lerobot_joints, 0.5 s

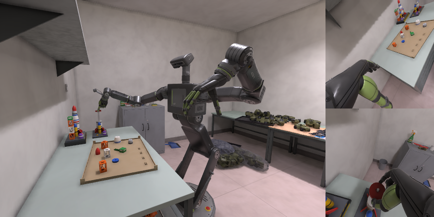R joints 54 56 -24 66 15 -94 97, 528 -661 234, 37 -12 -92, -30 -95 0, 31, tips 16 15 124, 15 78 125, 6 45 63, -10 43 56, -22 41 51. L joints 104 80 -75 73 111 -90 -41, 442 500 365, 1 -1 -100, -76 65 -1, 96, tips 15 12 123, 21 -106 124, 4 -106 125, -13 -107 122, -28 -104 102. Torso joints 444. Base. Camera 873 838 459, -59 -79 -15, -80 60 0
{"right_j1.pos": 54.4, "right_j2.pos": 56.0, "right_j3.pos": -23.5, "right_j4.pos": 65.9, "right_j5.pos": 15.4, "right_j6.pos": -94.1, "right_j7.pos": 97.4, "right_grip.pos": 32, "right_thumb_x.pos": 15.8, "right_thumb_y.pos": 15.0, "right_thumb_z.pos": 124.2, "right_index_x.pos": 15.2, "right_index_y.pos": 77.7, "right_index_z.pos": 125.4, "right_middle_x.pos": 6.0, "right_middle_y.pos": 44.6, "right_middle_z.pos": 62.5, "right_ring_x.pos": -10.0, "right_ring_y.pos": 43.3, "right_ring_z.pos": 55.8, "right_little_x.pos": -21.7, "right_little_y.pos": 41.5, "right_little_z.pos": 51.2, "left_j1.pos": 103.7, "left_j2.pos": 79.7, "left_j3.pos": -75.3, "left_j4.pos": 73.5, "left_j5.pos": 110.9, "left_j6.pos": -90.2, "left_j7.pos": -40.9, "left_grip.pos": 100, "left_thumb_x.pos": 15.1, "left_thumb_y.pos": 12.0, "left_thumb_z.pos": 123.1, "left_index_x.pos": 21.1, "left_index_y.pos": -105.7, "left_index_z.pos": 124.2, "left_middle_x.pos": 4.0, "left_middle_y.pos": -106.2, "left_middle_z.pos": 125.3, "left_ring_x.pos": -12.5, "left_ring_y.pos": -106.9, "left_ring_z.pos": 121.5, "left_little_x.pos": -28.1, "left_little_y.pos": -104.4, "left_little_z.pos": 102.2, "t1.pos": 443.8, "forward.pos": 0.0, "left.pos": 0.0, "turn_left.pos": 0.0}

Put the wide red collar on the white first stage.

{"right_j1.pos": 44.9, "right_j2.pos": 54.2, "right_j3.pos": -22.1, "right_j4.pos": 64.1, "right_j5.pos": 14.8, "right_j6.pos": -86.2, "right_j7.pos": 102.9, "right_grip.pos": 16, "right_thumb_x.pos": 16.4, "right_thumb_y.pos": 33.6, "right_thumb_z.pos": 121.3, "right_index_x.pos": 17.1, "right_index_y.pos": 59.8, "right_index_z.pos": 122.4, "right_middle_x.pos": 6.0, "right_middle_y.pos": 44.6, "right_middle_z.pos": 62.4, "right_ring_x.pos": -10.3, "right_ring_y.pos": 42.8, "right_ring_z.pos": 55.9, "right_little_x.pos": -21.1, "right_little_y.pos": 41.0, "right_little_z.pos": 51.6, "left_j1.pos": 103.7, "left_j2.pos": 79.6, "left_j3.pos": -75.3, "left_j4.pos": 73.4, "left_j5.pos": 110.9, "left_j6.pos": -90.2, "left_j7.pos": -40.9, "left_grip.pos": 100, "left_thumb_x.pos": 15.1, "left_thumb_y.pos": 12.0, "left_thumb_z.pos": 123.1, "left_index_x.pos": 21.1, "left_index_y.pos": -105.6, "left_index_z.pos": 124.2, "left_middle_x.pos": 4.0, "left_middle_y.pos": -106.2, "left_middle_z.pos": 125.3, "left_ring_x.pos": -12.5, "left_ring_y.pos": -106.9, "left_ring_z.pos": 121.5, "left_little_x.pos": -28.1, "left_little_y.pos": -104.4, "left_little_z.pos": 102.2, "t1.pos": 443.7, "forward.pos": 0.0, "left.pos": 0.1, "turn_left.pos": 0.0}
